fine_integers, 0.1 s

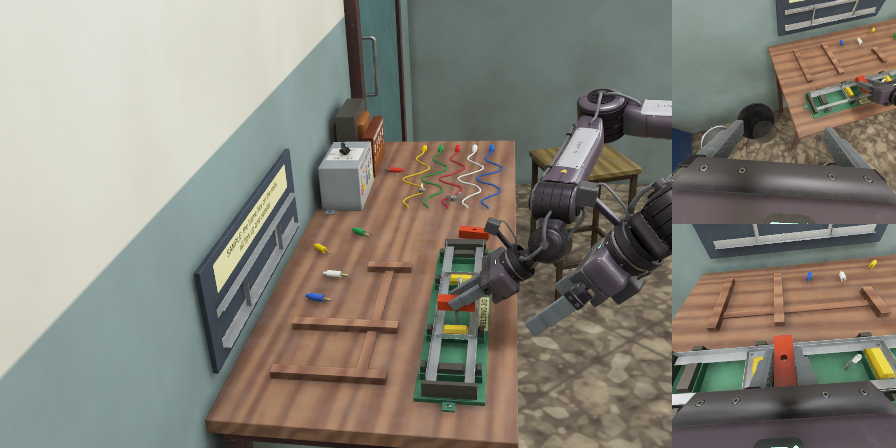R 535 142 75, 76 28 -59, 34 -94 0, 26. L 266 438 302, 68 5 -73, -1 -100 -8, 110. Base. Camera 22 1284 854, 51 -74 -44, -85 -52 -9
53498,14231,7469,-26261,-4643,-13401,2578,26647,43837,30180,-28600,523,-11176,11000,0,0,0

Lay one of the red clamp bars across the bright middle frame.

53513,14214,6975,-26245,-4642,-13418,0,26640,43821,30187,-28579,532,-11183,11000,17,-3,0
